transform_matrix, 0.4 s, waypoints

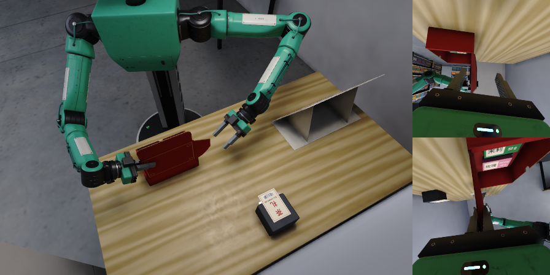R 603 47 965, -39 82 -42, -90 -43 0, 9. L 498 320 951, 46 -71 -53, 88 47 12, 68. Base. Camera 1037 274 1777, -56 -1 -83, 2 100 -3
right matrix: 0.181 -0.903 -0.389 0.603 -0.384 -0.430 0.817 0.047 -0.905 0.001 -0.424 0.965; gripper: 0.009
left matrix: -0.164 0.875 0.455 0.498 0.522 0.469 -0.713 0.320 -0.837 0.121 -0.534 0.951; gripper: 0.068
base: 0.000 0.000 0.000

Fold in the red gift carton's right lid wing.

right matrix: 0.185 -0.902 -0.390 0.603 -0.383 -0.432 0.816 0.048 -0.905 -0.002 -0.426 0.964; gripper: 0.000
left matrix: -0.263 0.784 0.562 0.573 0.347 0.620 -0.703 0.320 -0.900 0.010 -0.436 0.947
base: 0.000 -0.001 -0.001
